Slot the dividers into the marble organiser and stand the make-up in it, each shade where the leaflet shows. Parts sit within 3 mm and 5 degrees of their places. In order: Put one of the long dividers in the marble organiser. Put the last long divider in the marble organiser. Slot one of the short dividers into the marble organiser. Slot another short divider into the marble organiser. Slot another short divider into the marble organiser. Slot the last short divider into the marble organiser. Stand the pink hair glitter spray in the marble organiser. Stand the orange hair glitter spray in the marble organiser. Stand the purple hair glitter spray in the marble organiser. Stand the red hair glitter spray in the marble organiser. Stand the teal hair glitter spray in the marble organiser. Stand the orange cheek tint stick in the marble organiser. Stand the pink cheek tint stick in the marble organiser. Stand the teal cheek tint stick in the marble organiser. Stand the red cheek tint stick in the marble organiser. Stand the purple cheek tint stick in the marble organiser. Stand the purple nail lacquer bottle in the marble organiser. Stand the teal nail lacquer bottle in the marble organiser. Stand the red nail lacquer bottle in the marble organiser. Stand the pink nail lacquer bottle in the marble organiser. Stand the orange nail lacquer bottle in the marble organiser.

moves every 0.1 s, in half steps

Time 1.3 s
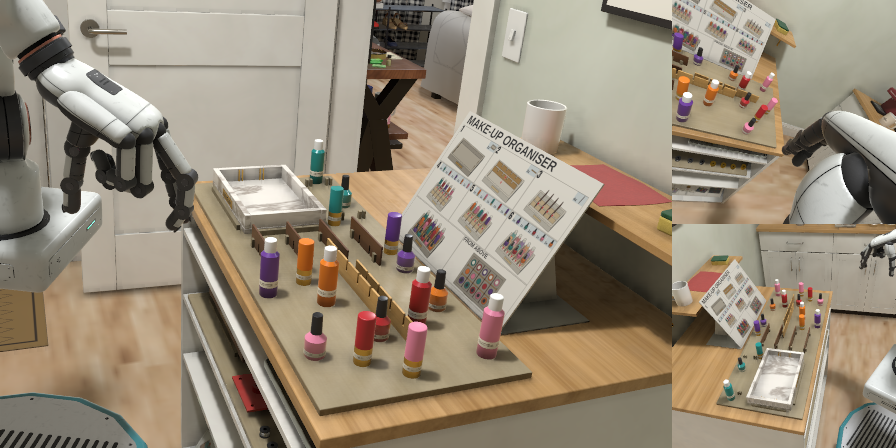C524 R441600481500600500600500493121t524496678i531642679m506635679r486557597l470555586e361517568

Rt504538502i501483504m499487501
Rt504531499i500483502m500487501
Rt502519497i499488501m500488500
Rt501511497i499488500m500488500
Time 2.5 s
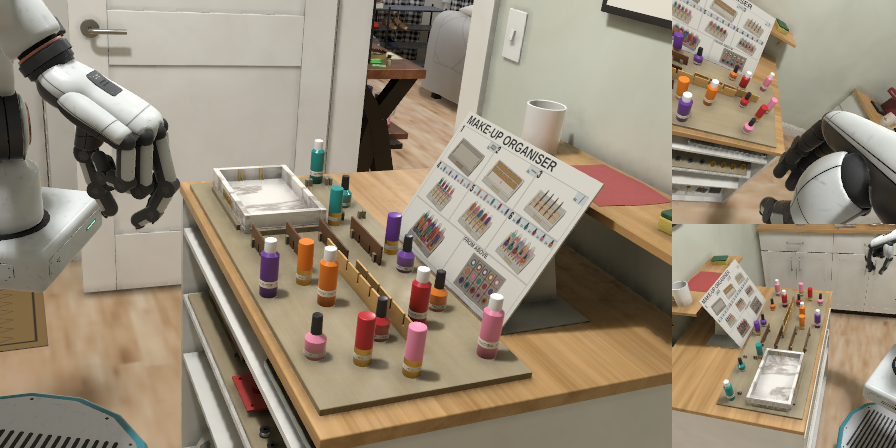C524 R441601481500600500600500493028t529544677i530597681m505590678r486557597l470555586e361517568

R498532501i500495499e500534500
R500544503i500495498e500544500
R500550500e502542499
R500546500i500497498e502540499
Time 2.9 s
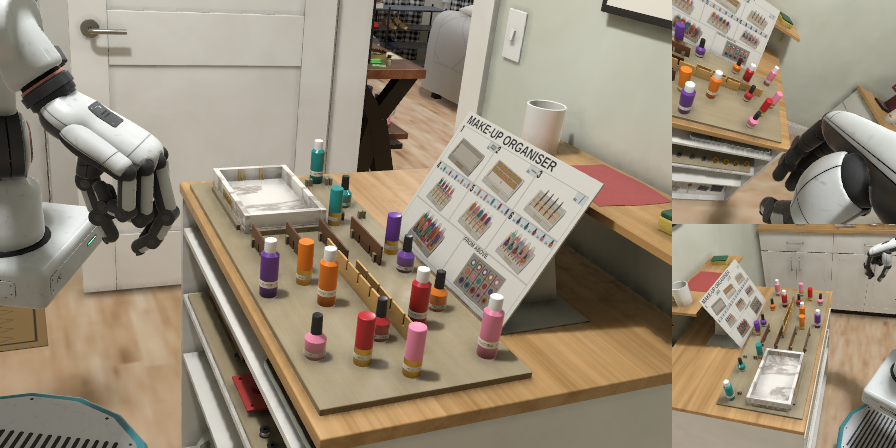C524 R441612481500600500600500493025t529544677i530591679m505589678r486557597l470555586e361525568

R498538501e500540500
R498538501e498542501
R500542500e500542500
R500540500e500542500
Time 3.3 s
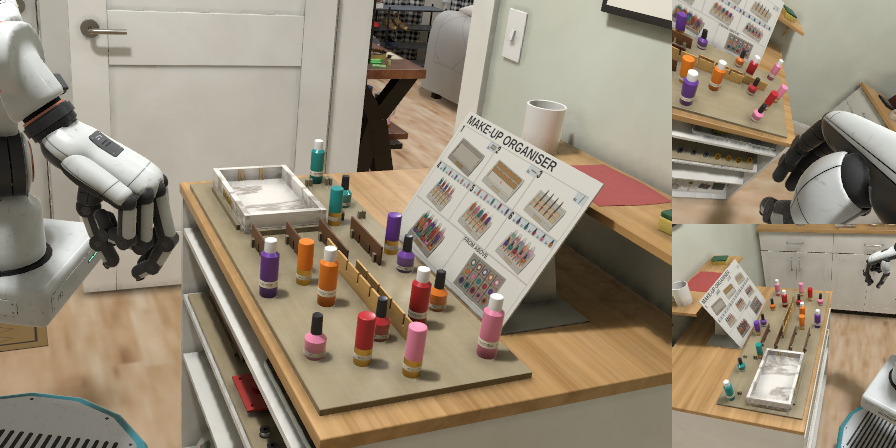C524 R441621481500600500600500493024t529544677i530589678m505589678r486557597l470555586e361534568

R501536502e498542501
R501526502e498542504
R498514501
R498502501
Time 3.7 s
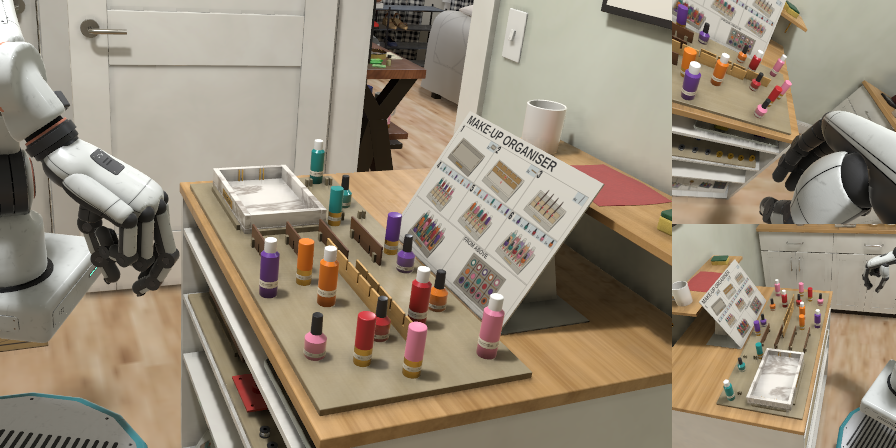C524 R441625481500600500600500493024t529544677i530589678m505589678r486557597l470555586e361542568

hold
hold
hold
R526500508500498500500t492500500i503500500m503499500r500500497l500500499
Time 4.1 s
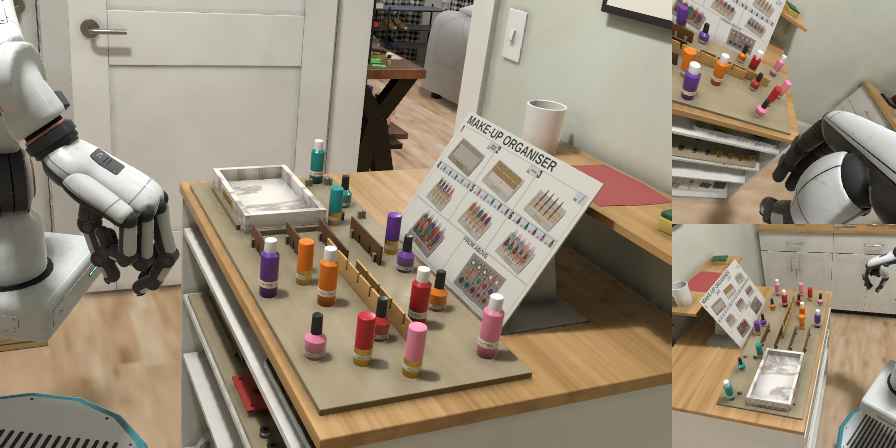C524 R441625481500600500600500493024t529544677i530589678m506589678r486557596l470555586e361542568

R556500517500496500500t492504500i504497500m503496500
R580500524500492500500i503496500r500500498
R592500527499490498500t499501500i501500500m501499500
R603500531499490496500t501508498i499497499m500496498r500500498l500501498
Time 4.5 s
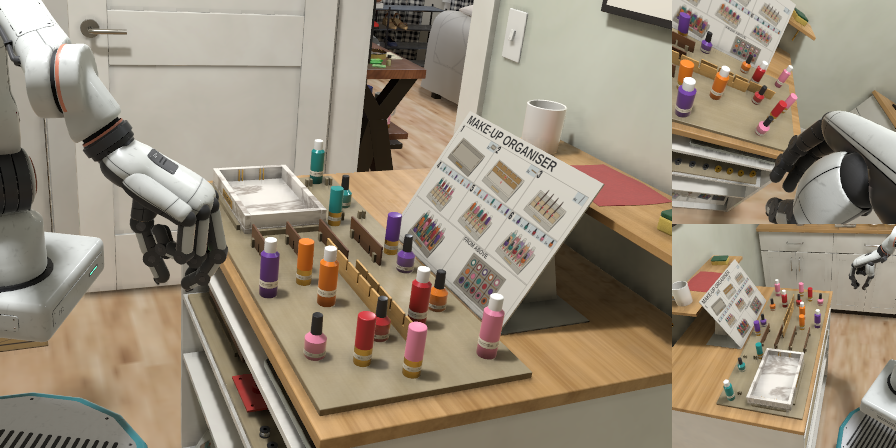C524 R456625486499600500600501499018t521547677i534587678m509586678r486557594l470555585e365542563

R606498532499490496500t500501500i500499500m500499500r499500500l501500500
R606498532501488494500t500505499i500497500m500497499r500500499l501500499
R603500531501488494500t500510497i499495499m500495498r500500496l501501496
R601500532501488494500t499497500i500500501m500501500r500500501l500500501
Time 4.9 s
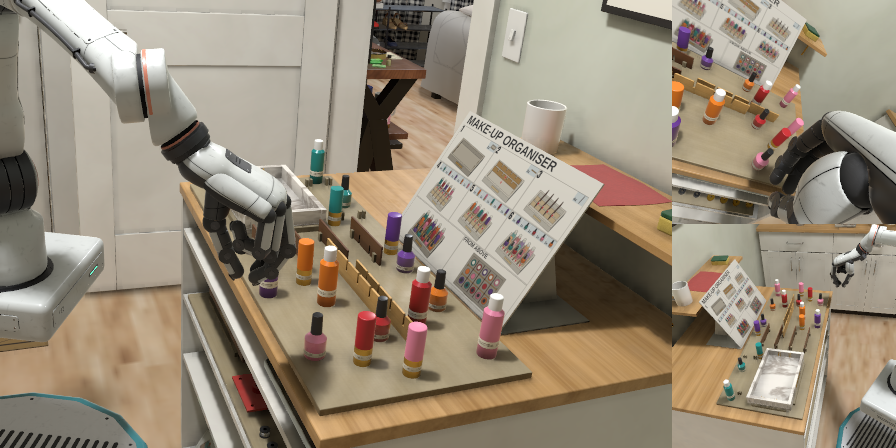C524 R479625493500600500600500507007t522555675i533583677m509582676r486557592l470556582e374543556

R603498531499488496500t499493502i500502501r500500502
R603498531499488496500l500500502
R602500530501488494500m500501501
R603500531501488494500l501500500
